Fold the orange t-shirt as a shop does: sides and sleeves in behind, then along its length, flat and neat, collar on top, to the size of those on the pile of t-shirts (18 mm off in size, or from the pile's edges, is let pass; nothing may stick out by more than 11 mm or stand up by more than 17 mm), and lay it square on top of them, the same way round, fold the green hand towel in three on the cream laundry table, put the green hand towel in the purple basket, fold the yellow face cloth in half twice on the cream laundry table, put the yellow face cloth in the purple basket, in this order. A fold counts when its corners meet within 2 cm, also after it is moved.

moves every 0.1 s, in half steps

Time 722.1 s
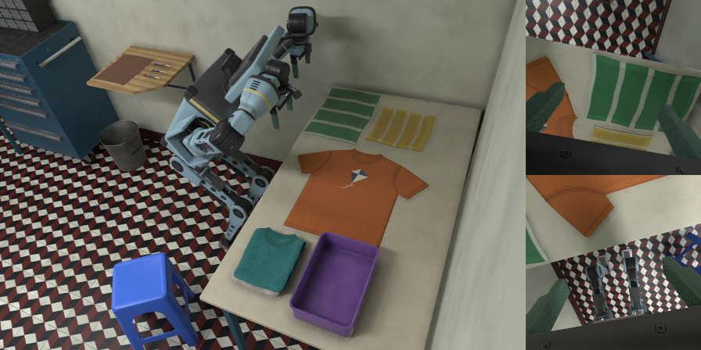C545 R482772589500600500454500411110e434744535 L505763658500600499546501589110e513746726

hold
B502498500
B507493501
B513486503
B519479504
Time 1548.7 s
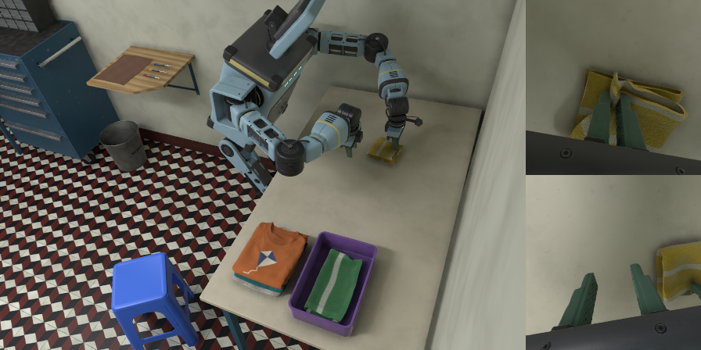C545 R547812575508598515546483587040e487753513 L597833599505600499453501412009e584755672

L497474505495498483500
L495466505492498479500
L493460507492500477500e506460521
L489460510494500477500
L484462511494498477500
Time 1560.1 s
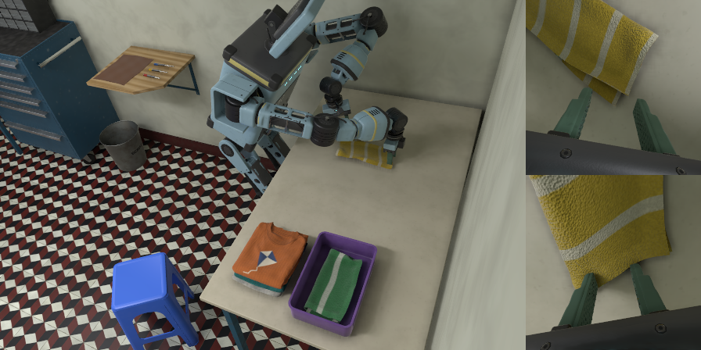C545 R589838585500600500546500589040e519765557 L543818618519598490402519504050e580723667

L500498500500498502500
hold
hold
R500498500 L502500500500496502497
R500496500 L502500498499490504494
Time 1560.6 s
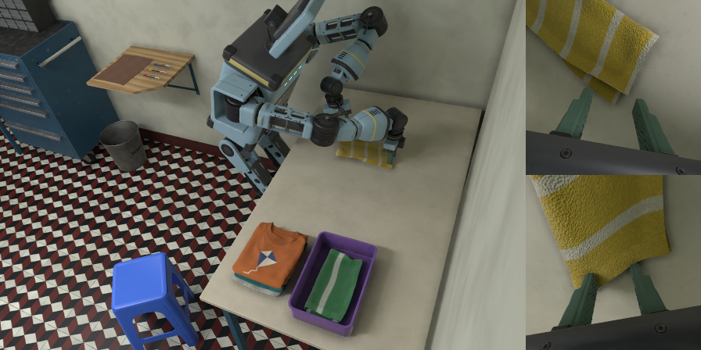C545 R589837585500600500546500589040e519764557 L543818618518598490402518501044e580723668

R500492500 L499502496497482509500
R500490500 L499502494498478511495
R500488500 L499504492498474512500
R500488502 L499506492498472514495e508512509
R500488502 L500504490498470514500e506510509
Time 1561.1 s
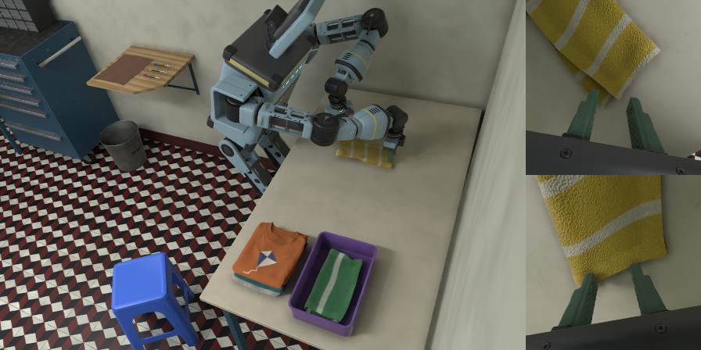C545 R589835585500600500546500589040e519763556 L543819617509599492403507478034e582727671

R500490502 L500504490498470512494
R501490506 L498506490496470513500
R502490510 L498508488496470511495
R500490514 L500512486496468511500
R499490518 L498512486496468513494
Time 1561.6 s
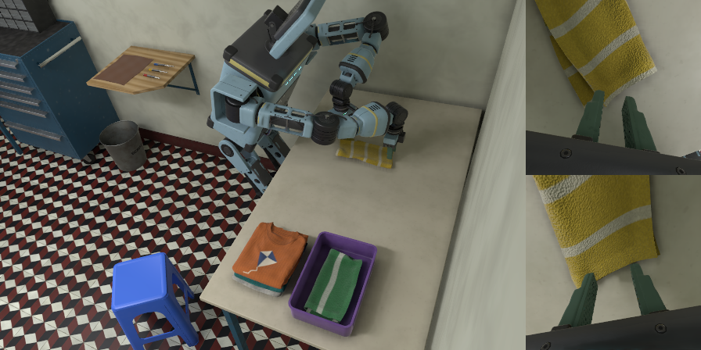C545 R589832587500600500546500589040e519762556 L542821613500599489413495450017e584732674

R499492520 L498512486496470513500
R501496520 L498514486496470511495e502514502
R499498520 L498514486498468511500e502516500
R499500520 L498514486498468511496e502520500
R499502520 L498516486498470511500
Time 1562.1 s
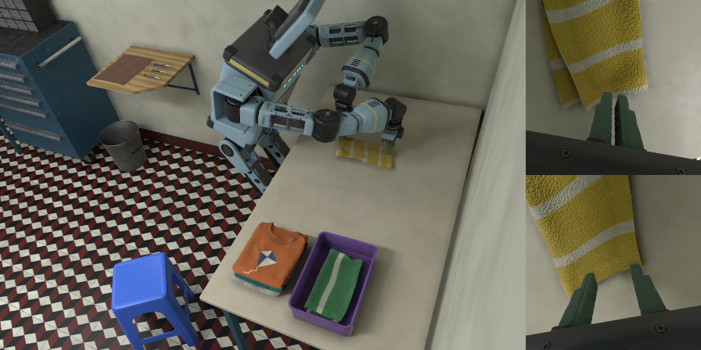C545 R589831593500600500546500589040e520761559 L542825609493599485433485428006e585737674

R499502520 L498516486495470509494
R499502520 L498516486495470509500
R499504520 L496516488497474509500
R499504516 L497512492499480506500
R500504510 L499508494499486504500
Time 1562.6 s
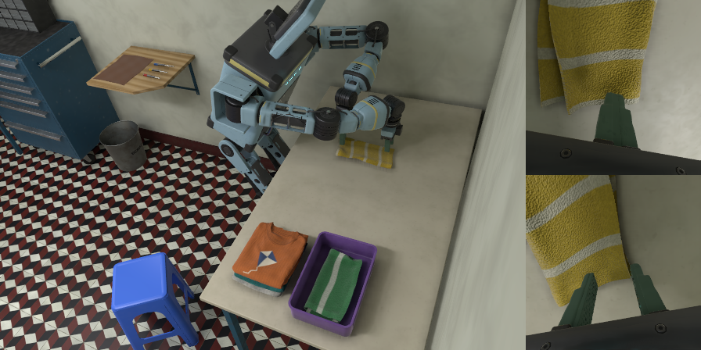C545 R589832598500600500546500589040e521762562 L541829606490598481453478415000e585743675

R499502506 L499504496
R500500502
hold
hold
R502504500500500500486 L497506494
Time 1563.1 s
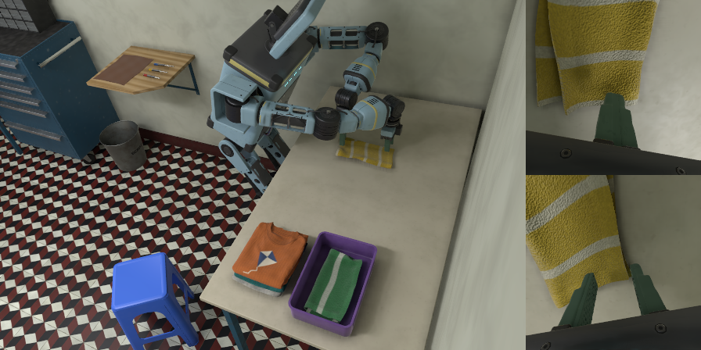C545 R589832598500600500546500589040e521762563 L541829606490598480454478414000e585744675

R504508499500500500473 L492512487
R504512499 L492516487
R504512499500500500483 L492516489
R502514500 L494518491
R502514498500500500495 L495518493
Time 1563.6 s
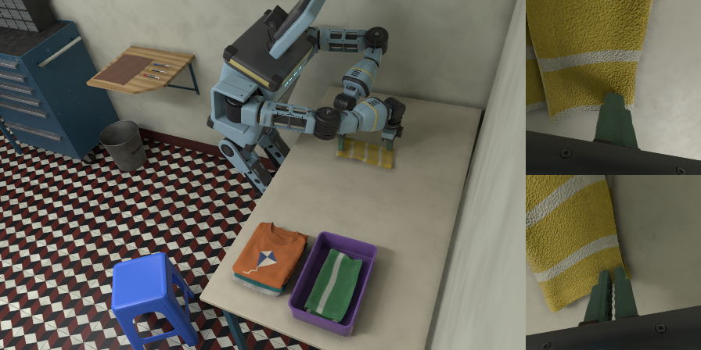C545 R590835598500600500546500589000e521764565 L539834603490598480454478414000e585747671

R502516498 L495520497e496508488
R502516500 L495520497
R506510499 L496512499
R510504496 L492504501
R513502496 L490500504
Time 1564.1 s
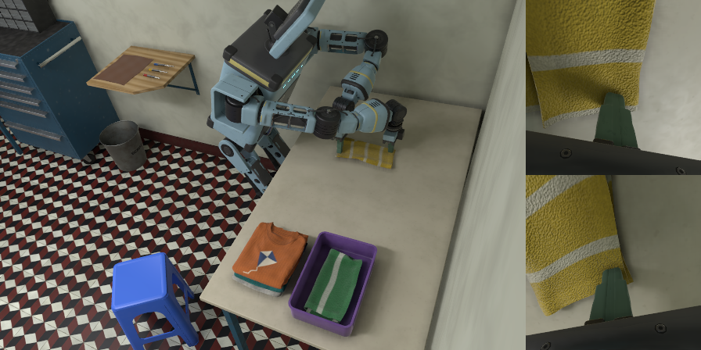C545 R591838598500600500546500589000e521765568 L538837603490598480454478414000e584749669

R513502496 L490502502
hold
hold
hold
R500496500 L500486502
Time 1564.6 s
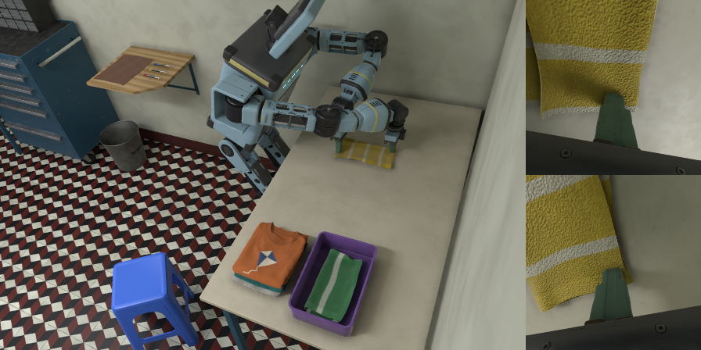C545 R593838597500600500546500589000e522765571 L537837603490598480454478414000e584750668

R500490500500500500510 L501472504502500500510
R500488500500500500506 L503472506504500497506
R500488500500500500505 L503480508506500497509
R498488500 L507486515508500497500
R498490500500500500519 L508488525509500494516
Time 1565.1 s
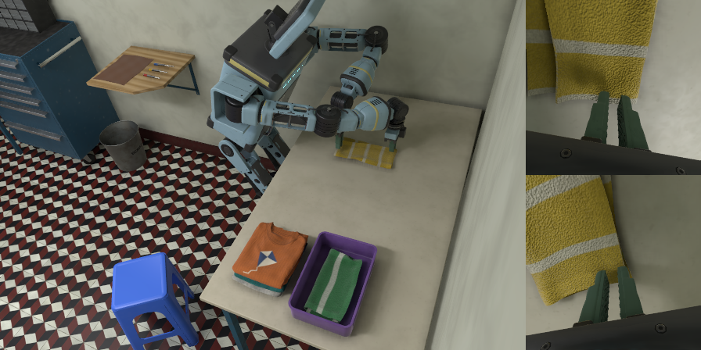C545 R592834597500600500546500589019e522764569 L538831606492599485454483413019e584745669

R498492500 L509490531511500494500e500476502
R498494500500500500509 L510494535511500494509
R498496502 L509498533511500494500
R500498502500500500509 L507504531511500494509
R501502504 L507510529513500494500
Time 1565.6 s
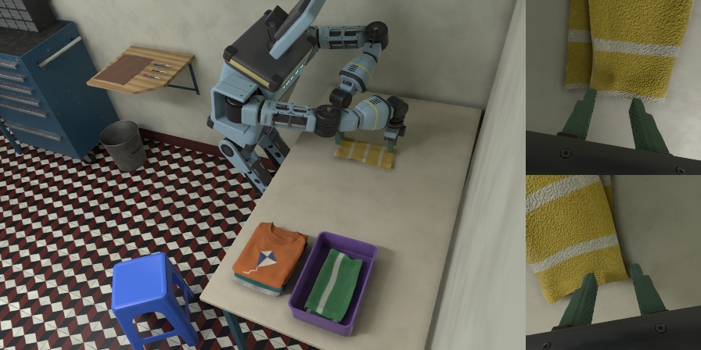C545 R592833598500600500546500589040e522763568 L540830615498600496453495412040e584741670

R499504506 L507512527511500494500
R499504504 L505508517507500495500
hold
L498502500
hold
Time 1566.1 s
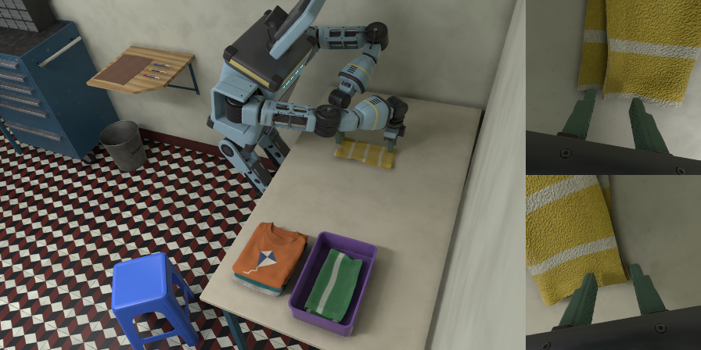C545 R592834598500600500546500589040e522763568 L540832618501600500453501412040e584741669

L500502500
R502504500 L504506497
R502510498 L505514495
R500514498 L505520495
R500514500498500500500 L506520497
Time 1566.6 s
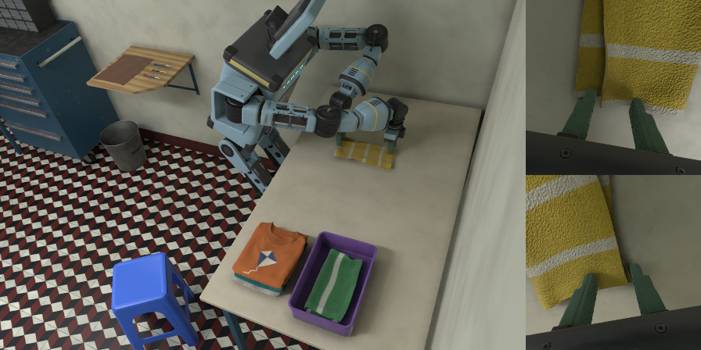C545 R592836598500600500546500589040e522764569 L541835617500600500453501412040e584743669

R500512500 L504518499
R500510500498500502494 L500514500502500500494
R499506496 L498508498
R497502494500500500494 L497502494502500500488e496494487
R495502495 L497500494
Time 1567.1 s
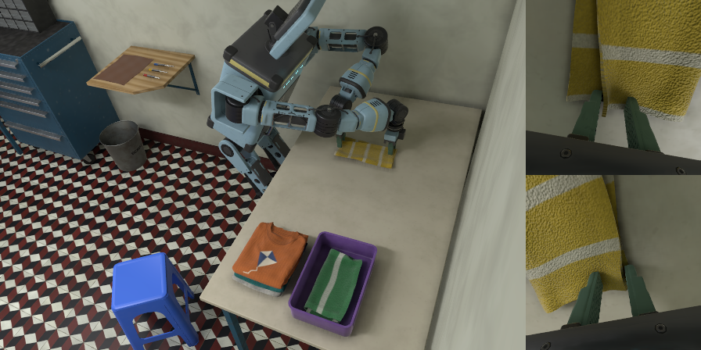C545 R592838597499600499546501589028e522765570 L541837616501600502453502412028e583744667

R497502494500500500494 L497500494500500498494
R497500492 L497502494
R497500492500500500494 L497502494500500500494
R497500492 L497500492
R497500494 L497500492
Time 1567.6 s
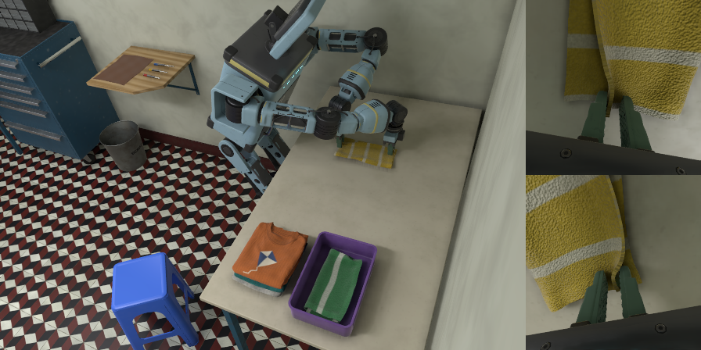C545 R591838596499600499546501589016e522765567 L540837614501600501453502412016e583744665

hold
hold
hold
R497500496502500500492 L499500496498500500492
R497500494502500498492 L497500492498500502492
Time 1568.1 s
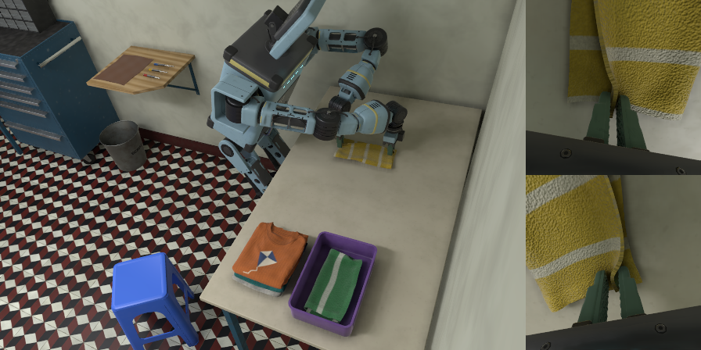C545 R590837595500600500546501589008e521765566 L540837614501600501453501412007e583745665

R497496494502500498493 L497496494498500502495
R499494496 L498492498
R502490498 L500486500
R502486500 L500484500
R501480496500500500495 L502480500
